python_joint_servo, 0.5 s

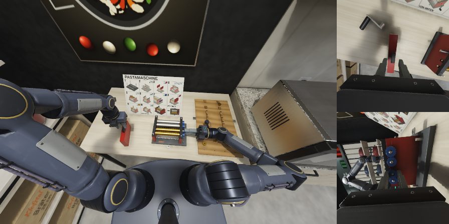R joints 88 88 59 113 -14 50 -25, 346 -136 937, 14 99 0, 0 0 -100, 23. L joints -10 19 -17 120 -21 42 10, 375 257 996, 0 0 -100, 2 -100 0, 32. Torso joints 592. Base. Head -3 55. Camera 44 -5 1595, 57 -3 -82, -6 -100 0
right.servo_j([1.544, 1.541, 1.035, 1.964, -0.240, 0.881, -0.428])
right.gripper.move(0.023)
left.servo_j([-0.176, 0.329, -0.305, 2.086, -0.373, 0.736, 0.182])
left.gripper.move(0.032)
torso.move(0.592)
base.move(0.000, 0.000, 0.000)
head.move(-0.060, 0.959)

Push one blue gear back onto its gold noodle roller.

right.servo_j([1.532, 1.547, 1.031, 1.970, -0.242, 0.861, -0.426])
right.gripper.move(0.000)
left.servo_j([-0.176, 0.330, -0.305, 2.085, -0.372, 0.736, 0.181])
head.move(-0.058, 0.958)
